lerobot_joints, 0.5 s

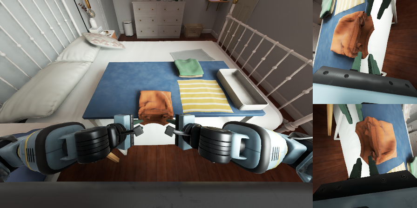R joints 81 40 -74 142 -157 80 -8, 421 -57 827, 60 42 -68, 75 0 66, 20. L joints 80 43 -72 143 -156 79 -8, 421 72 826, 60 -41 -69, -76 -1 -65, 20. Torso joints 337. Base. Head 0 52. Camera 212 0 1231, 62 0 -78, 0 -100 0
{"right_j1.pos": 81.5, "right_j2.pos": 39.9, "right_j3.pos": -73.8, "right_j4.pos": 142.1, "right_j5.pos": -157.3, "right_j6.pos": 80.0, "right_j7.pos": -7.7, "right_grip.pos": 18, "left_j1.pos": 80.0, "left_j2.pos": 42.6, "left_j3.pos": -72.1, "left_j4.pos": 143.0, "left_j5.pos": -156.4, "left_j6.pos": 79.2, "left_j7.pos": -8.4, "left_grip.pos": 18, "t1.pos": 337.2, "forward.pos": 0.0, "left.pos": 0.0, "turn_left.pos": 0.0, "pan.pos": 0.0, "tilt.pos": 51.5}

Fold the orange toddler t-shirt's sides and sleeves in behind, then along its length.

{"right_j1.pos": 84.6, "right_j2.pos": 39.1, "right_j3.pos": -70.8, "right_j4.pos": 140.1, "right_j5.pos": -150.2, "right_j6.pos": 80.9, "right_j7.pos": -8.3, "right_grip.pos": 18, "left_j1.pos": 83.4, "left_j2.pos": 41.5, "left_j3.pos": -69.3, "left_j4.pos": 141.1, "left_j5.pos": -149.1, "left_j6.pos": 80.1, "left_j7.pos": -9.4, "left_grip.pos": 18, "t1.pos": 337.2, "forward.pos": 0.1, "left.pos": 0.0, "turn_left.pos": 0.0, "pan.pos": 0.0, "tilt.pos": 51.5}
